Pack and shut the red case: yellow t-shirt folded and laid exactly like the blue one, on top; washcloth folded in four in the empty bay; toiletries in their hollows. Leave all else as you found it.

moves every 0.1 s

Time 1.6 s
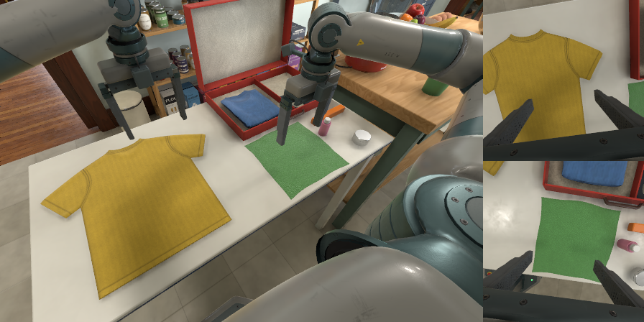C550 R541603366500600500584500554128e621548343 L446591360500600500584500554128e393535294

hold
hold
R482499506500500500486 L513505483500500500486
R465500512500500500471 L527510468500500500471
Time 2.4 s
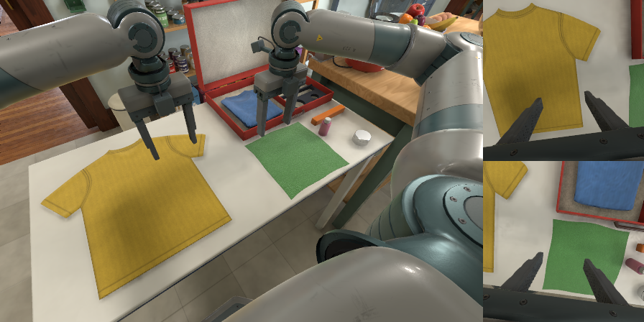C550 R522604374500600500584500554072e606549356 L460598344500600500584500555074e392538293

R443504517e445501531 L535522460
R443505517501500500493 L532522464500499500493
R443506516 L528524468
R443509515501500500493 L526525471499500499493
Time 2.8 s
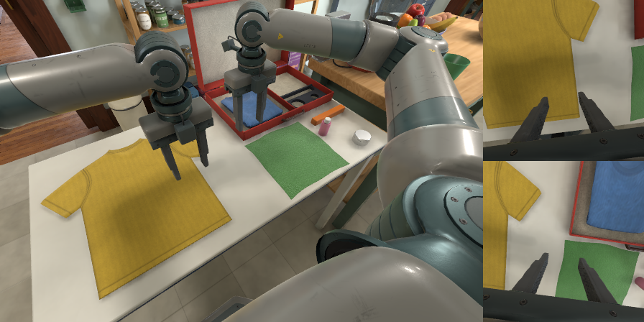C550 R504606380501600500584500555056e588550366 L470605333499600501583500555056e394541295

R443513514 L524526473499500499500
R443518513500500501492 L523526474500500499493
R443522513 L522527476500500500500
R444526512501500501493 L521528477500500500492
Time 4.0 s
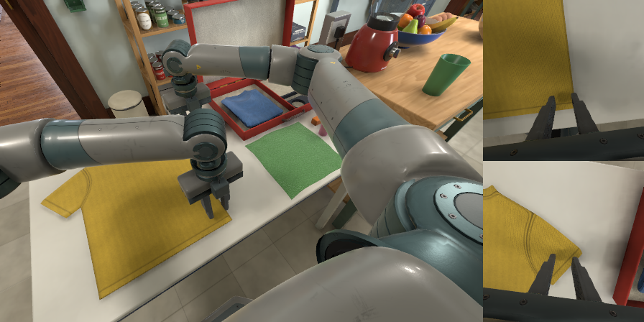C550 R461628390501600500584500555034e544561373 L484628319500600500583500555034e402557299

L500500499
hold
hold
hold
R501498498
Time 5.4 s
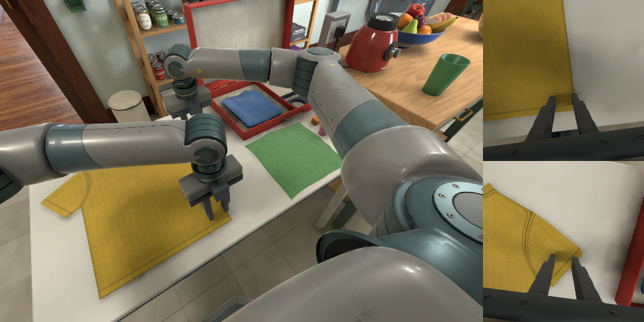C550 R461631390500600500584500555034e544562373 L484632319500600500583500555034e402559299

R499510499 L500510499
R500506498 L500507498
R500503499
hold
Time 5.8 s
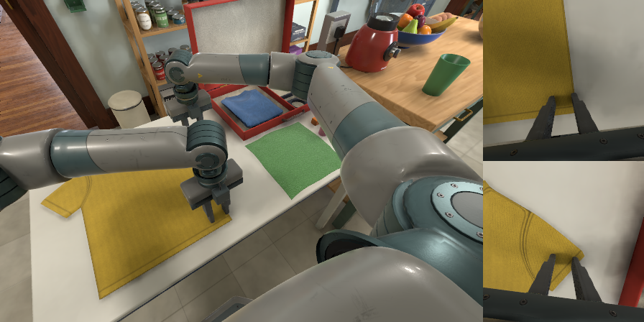C550 R461634390500600500584500555034e544564373 L484634319500600500583500555034e402561299

R500501499
hold
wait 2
R499500498500500500494 L498501498500500499494
R498500497500500500490 L497501498500500499490
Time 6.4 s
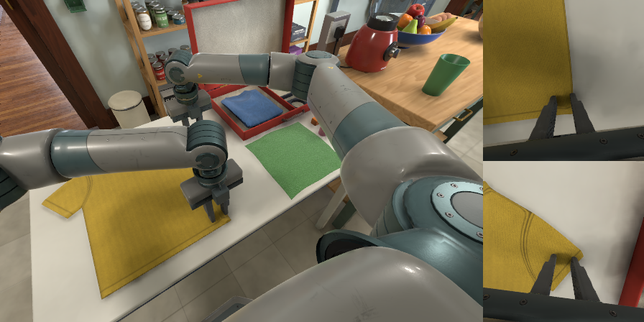C550 R461634390500600500584500555024e544564373 L484634319500600500583500555024e402561299

R497500497 L497501497
R497500497500500500494 L496501497500500500494
R497500497 L496501496
R497500497500500500495 L496501496500500500496
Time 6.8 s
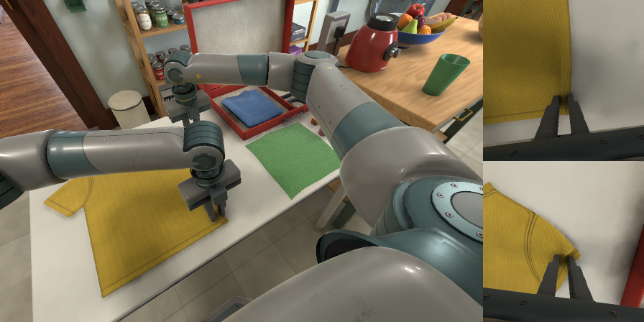C550 R460634389500600500584500555013e543564373 L483634318500600500583500555014e401561298

R497500496 L496501496
R496501496500500500495 L496501496500500500495
R496501496 L496501496
R496501497500500500495 L496501496500500500495
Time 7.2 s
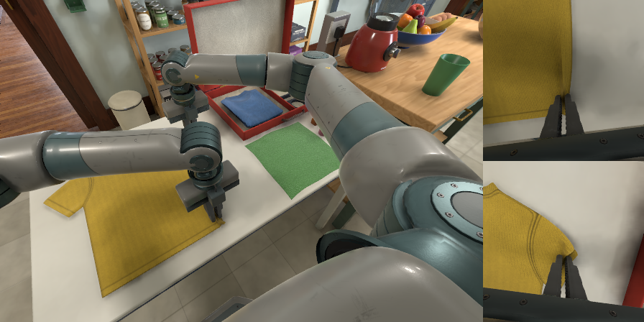C550 R459634388500600500584500555007e542564373 L482634317500600500583500555008e400561298

R497500497 L496501497
R497501497 L496501497
hold
hold
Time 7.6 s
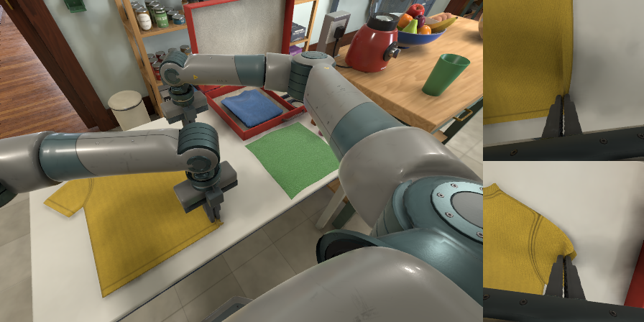C550 R458634388500600500584500555004e541564373 L481634317500600500583500555004e399561297

hold
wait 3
R499489498 L499496498
R497477497 L498491498
R494468495502500499500 L498488498501500498500
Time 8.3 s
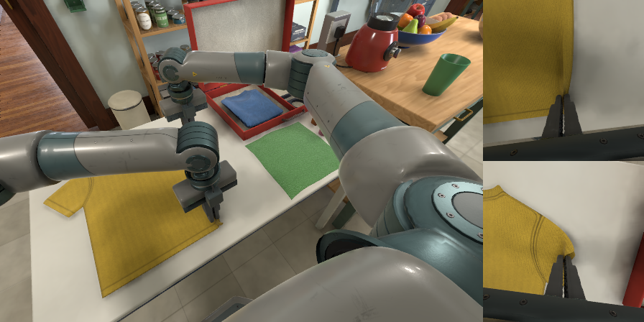C550 R458631387500600500584500555004e541563373 L481633316500600500583500555004e399561297

R491465493503500497500 L497487497503500496500
R488467490504500494500 L497488496504500494500
R485469488505500492500 L495489496506500492500e478498487
R482472486506500490500 L494490495506500491500e474500484
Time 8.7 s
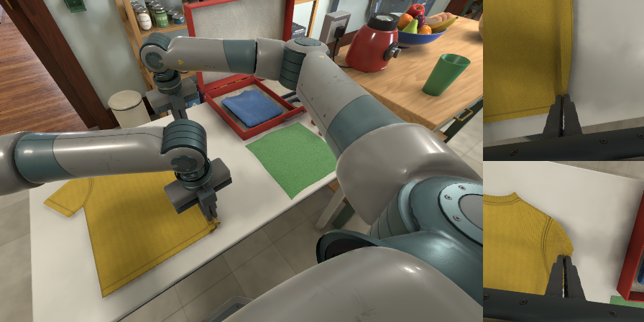C550 R454621385506600504584493555004e535557373 L480629316507600504583492555004e394560295

R479474485507500490500 L494491495506500491500e471502482
R476476483507500490500e453475491 L493491494506500490500e470508479
R475479482507500490500 L493492494506500490500
R472482480507500490500e449466485 L492493493506500490500
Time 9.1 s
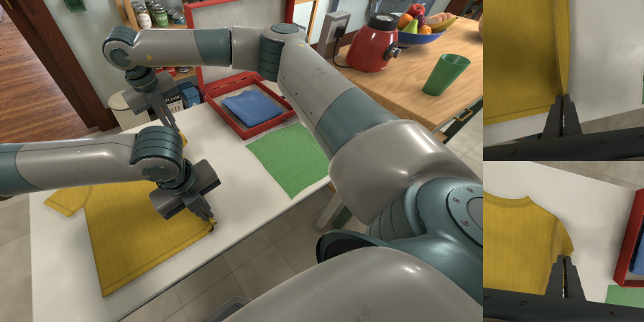C550 R446614380517598511582480554004e522550371 L478627314517598511582480554004e385561289

R471485479506500491500e447465482 L491494493507500491500
R469488478506500491500e445466478 L491495492507500491500
R469491478506500491500e444469474 L491496492507500490500
R468495477507500491500e443480471 L491498493506500490500
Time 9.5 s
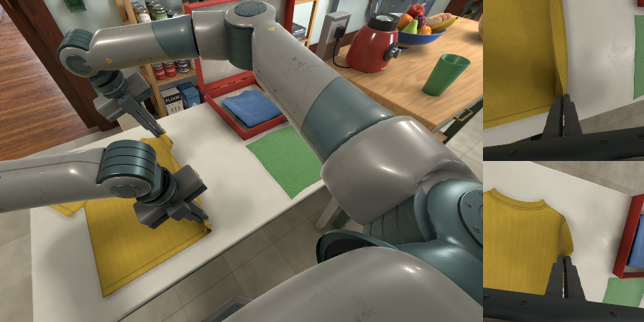C550 R437611374527595517579468552003e505539365 L475626313527595518579468552004e376565281

R468498478507500491500e441483467 L491499493506500490500
R468502478507500491500e441490464 L491500493506500491500
R469505479507500491500e443496462 L491500493507500491500
R471509479507500491500e446507462 L492501493507500491500
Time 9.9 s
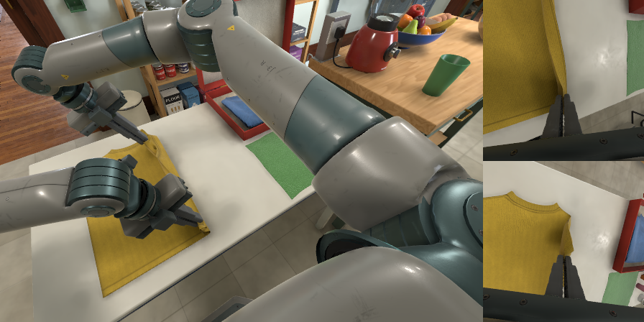C550 R427611367537590524575456549003e488534355 L472626311536590524575456550004e368570272

R472512480507500491500 L492502494507500490500
R474516481507499491500 L493504494506500490500
R476518483507499491500 L494505495506500490500
R479520484507499491500 L495505495506500491500
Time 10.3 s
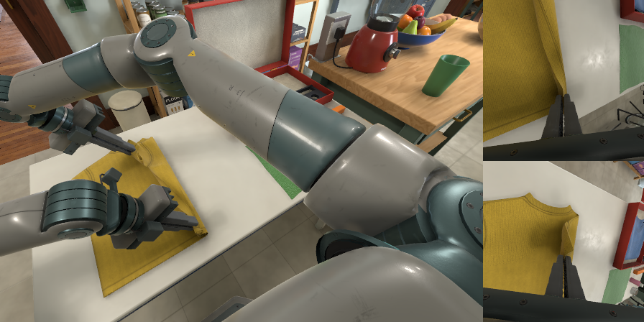C550 R418617362546584530570445546003e472539343 L470627309546584530570445546004e361577260

R482522486506500491500 L496506495506500491500
R485524488506500492500 L497506496506500492500
R489526491505500494500 L497507497505500493500
R492527493 L499507498
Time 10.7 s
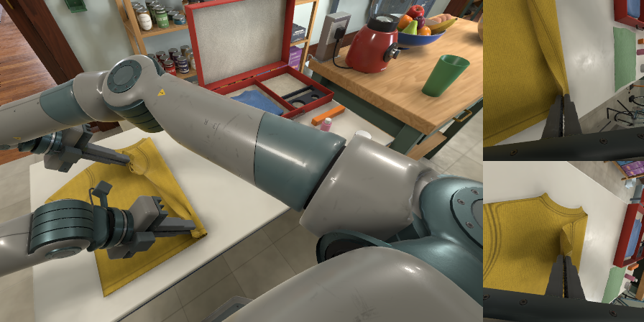C549 R414624359553578534565437543003e461549331 L468629308552578534565438543004e357583250

R495526495 L500507499
R498519497 L501506499501500499500
R500511499 L501503499
hold
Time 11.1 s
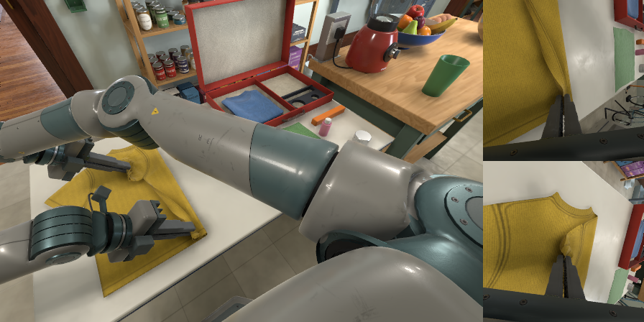C549 R412631358553577535564436542003e458555326 L468631308554576536564435542004e356585247

hold
R502500499500500499500
hold
hold
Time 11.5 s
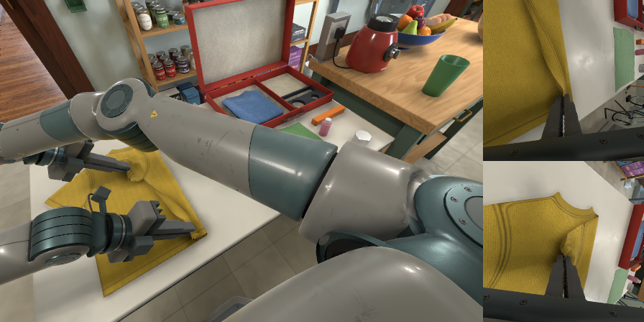C549 R412631357554576535564436542003e457556325 L468631308554576536564435542004e356586247

hold
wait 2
R503499500 L502499500
R504499501 L503499500
hold
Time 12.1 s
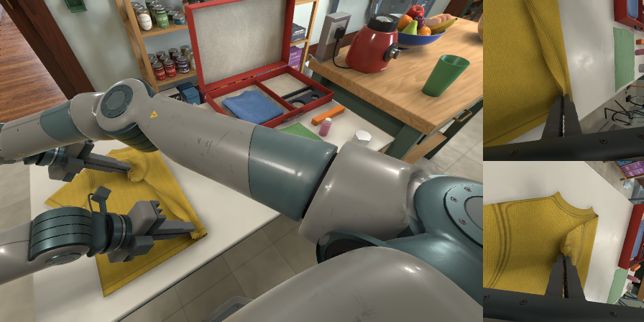C549 R412631358554576535564435542003e457556325 L468631308554576536564435542004e356586247

L503500500
hold
hold
L502499500
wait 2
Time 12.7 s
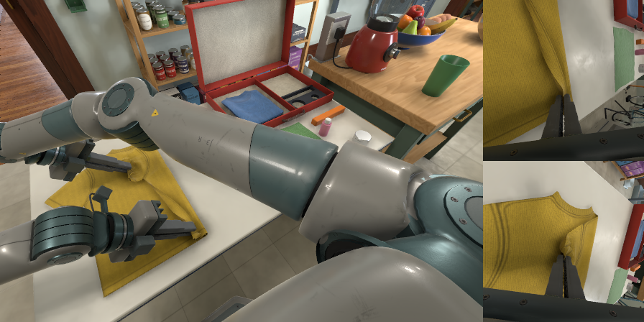C549 R412631358554576535564435542003e458556326 L468631308554576536564435542004e357586247

hold
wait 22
R501497499500500500510 L500498499500500500510
R500496498500500500520 L499497498500500500520
R498494496 L497495497
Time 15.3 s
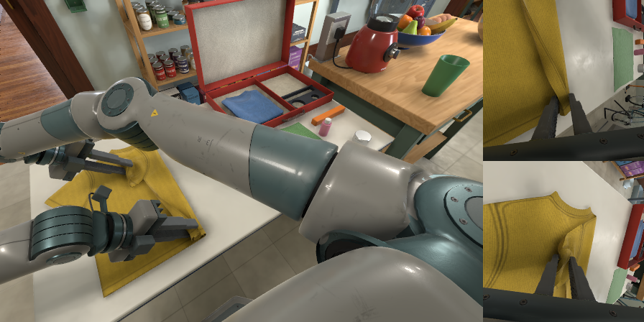C549 R412631358554576535564435542023e457556325 L468631308554576536563435542024e356585247

R496495495500500501506 L495495495500500501506
R493494494 L492494494
R490494492e491513483 L490494492
R488492490499500502505e493518485 L488492491499500502504
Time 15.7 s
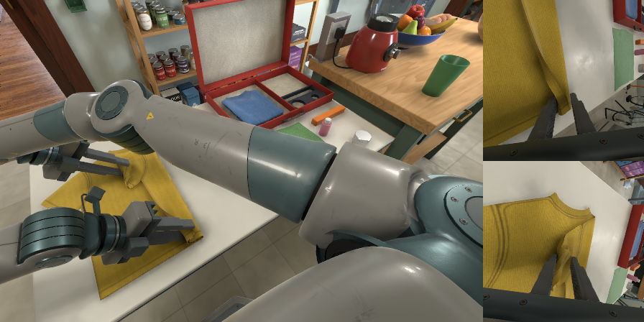C549 R410630356554577535564436542029e456556323 L466630307554576536564436542030e355584245

R485488487496500506500e499510496 L484488488496500506500
R484481487493500511500 L481481487492500511500
R483472487490500516500 L481472486489500516500
R486464488488500519500 L479465486487500519500e502433535
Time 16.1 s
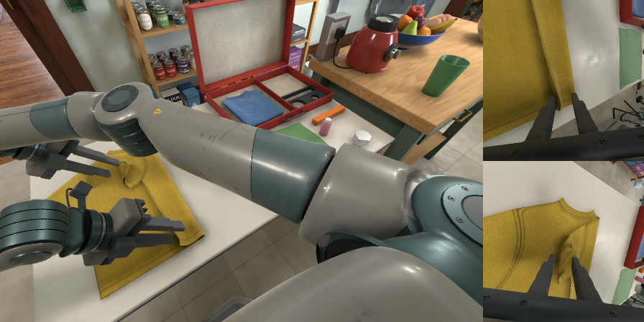C549 R404625352546583531570445546034e458556325 L460624303547583531569444546034e353574247

R497460488486500520500e538463552 L472461483487500520500e502430528
R511461488486500521500e551457561 L464462481487500519500e499433513
R528466488486500520500e565460567 L456467479488500518500
R539472488487500518500 L453473480488500517500
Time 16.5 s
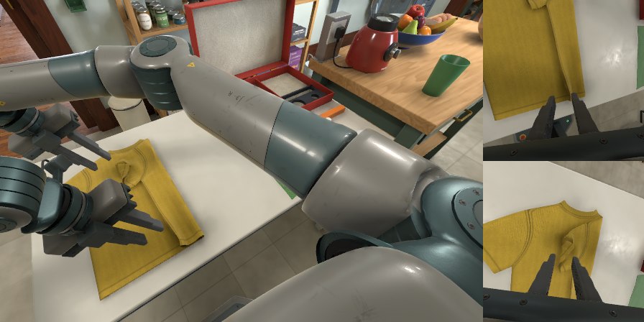C550 R403614349529594520578465551034e472543343 L451614298530593521578463551034e353553253

R535481490490500513500 L464482485491501512500
R523489494 L479489491
R511495496496501503500
L497498498499500502500
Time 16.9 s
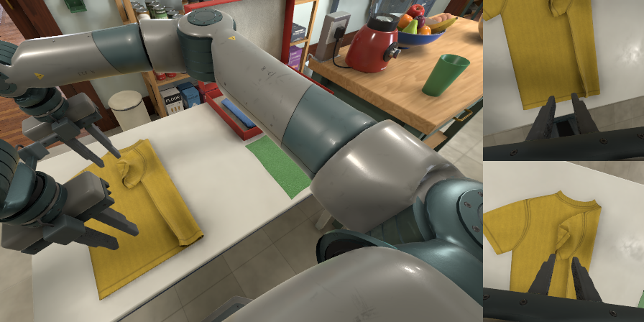C550 R412608347515598511582482554034e486539355 L440608294519598512582478554034e351545250

hold
hold
R515499495499500502500 L481499489499500502500
R528499489498500503500 L459497480497500504500
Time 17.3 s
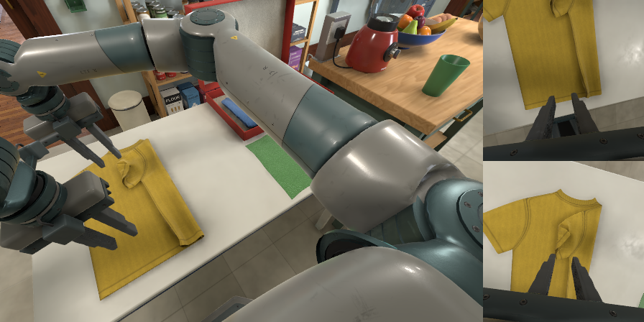C550 R413608346514599510583483554034e487539356 L439608293517598511582479554034e351545250

R537499484497500504500 L441497474496500505500
R538499479496500505500 L436496474496500506500
R535499477496500505500 L436497479496500507500
R532500474496500505500 L438498484496500507500
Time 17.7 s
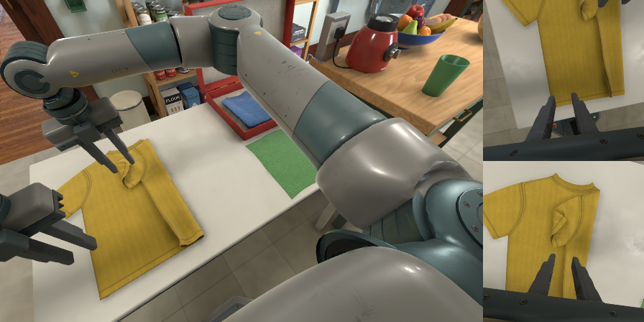C549 R424608341509599507583489554034e499540363 L419608286512599508583486554034e344544231

R530500473496500505500 L443498491495500507500
R528499471496500505500 L448499498495500507500
R526499470496500505500 L457499506495500507500e499494492
R524499468496500504500 L464499513496500507500
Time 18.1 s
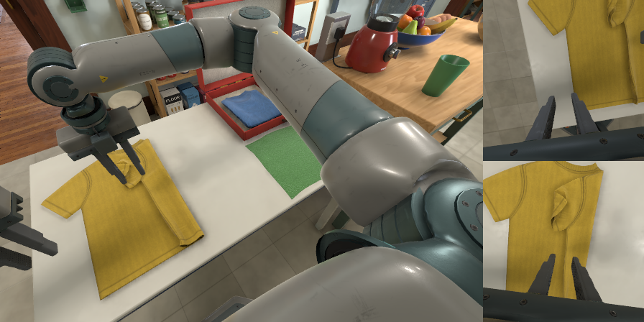C549 R433608332503600503584496555034e507541367 L402608285505600503584494555034e341544221

R519501465497500503500 L469501523
R514503460 L472503532
R506508452e482503493 L471508541499500502500
R498512445 L468512548
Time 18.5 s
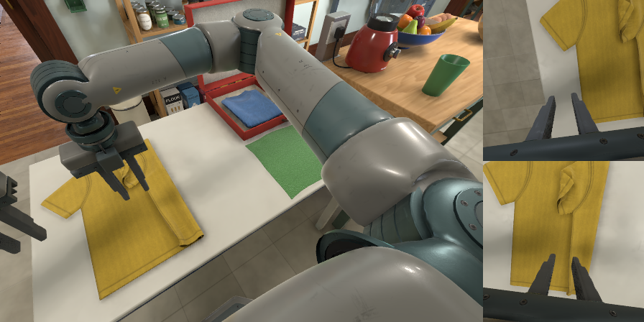C549 R437609322500600501584499555034e507542367 L393608292501600500584499555034e342543225

R491517440 L465517554
R486520437 L464521557
R482523437 L465525557e510512535
R481525439 L466528556
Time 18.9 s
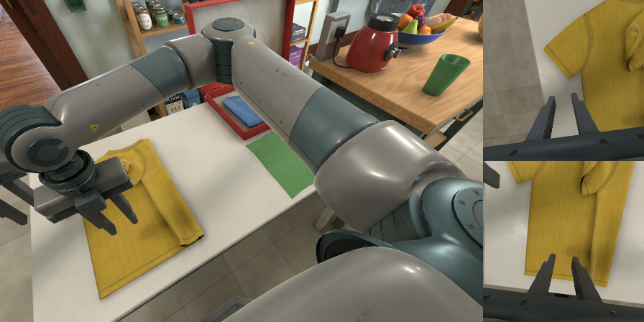C549 R433615301501600501584499555034e493545360 L381614311501600499584500555034e345546235

R482526444 L470529550
R484528451 L475530543
R488531460 L482533534
R491533469 L488535526
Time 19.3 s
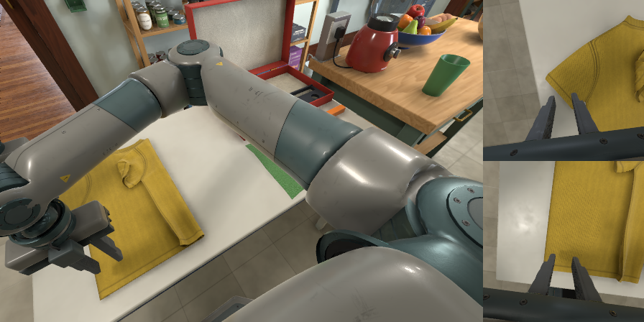C549 R427624285501600501584499555034e479551350 L372624325501600499584500555034e349551244

R495530480 L493531517
R498524489 L497524509
R500517496 L500516503
R501511498 L501511501
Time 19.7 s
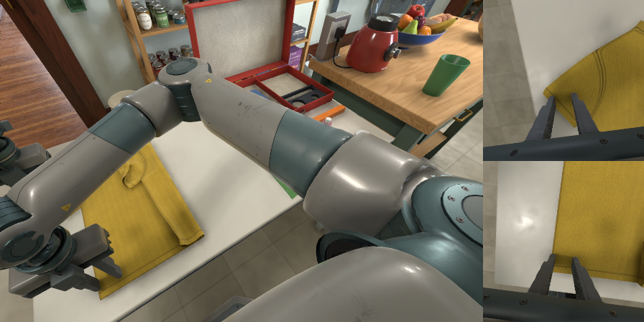C550 R426633280501600501584499555034e476557347 L370633330501600499584500555034e350556248

R501506499
hold
hold
hold
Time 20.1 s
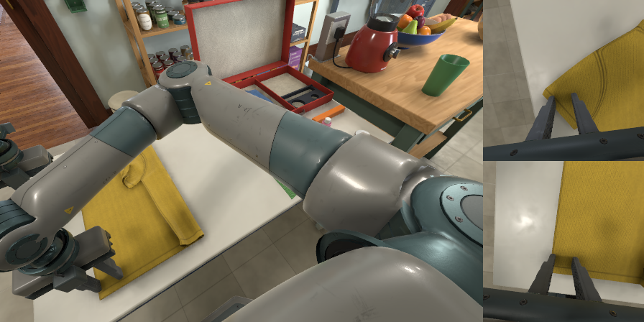C549 R425634280500600501584499555034e475558347 L370634330500600500584500555034e350557248

R503502501499500500493 L504502501500500500494
R505502503499500500490 L506502502500500500490
R506502504 L507502503
R506502504500500500493 L506502502500500500494
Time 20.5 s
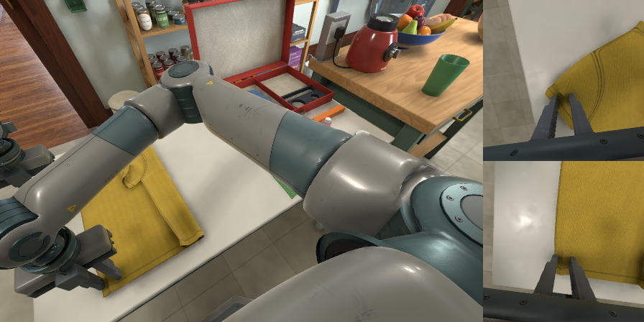C549 R426634280500600500584500555024e476558348 L371634331500600500584500555024e350557249

R506502503 L506502502
R506502503500500500496 L505502501500500500495
R506502503 L505502502
R506502503500500500495 L505502502500500500495
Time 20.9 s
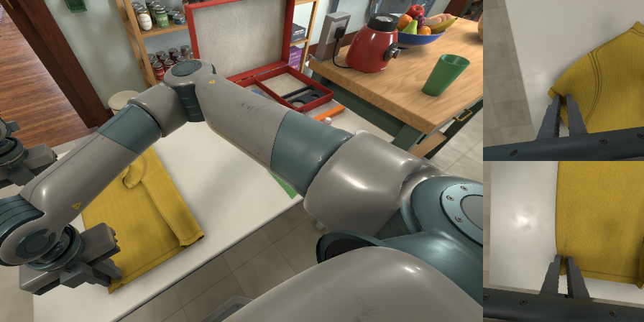C549 R427634281500600500584500555013e477558349 L372634331500600500584500555013e351557250

R505502503 L505502502e502499504
R505502502 L505502501
R504502502 L504502501
hold
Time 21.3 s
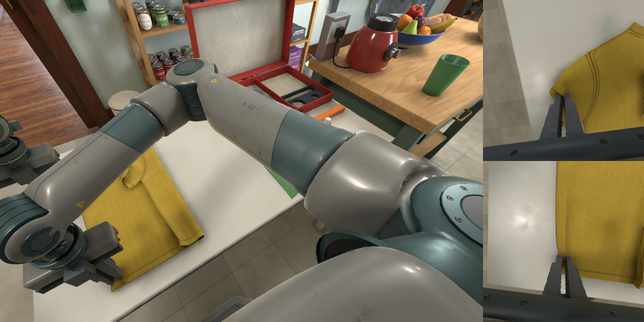C549 R428634282500600500584500555008e478558349 L373634332500600500584500555007e351556251

hold
L502502499500500499495
hold
hold
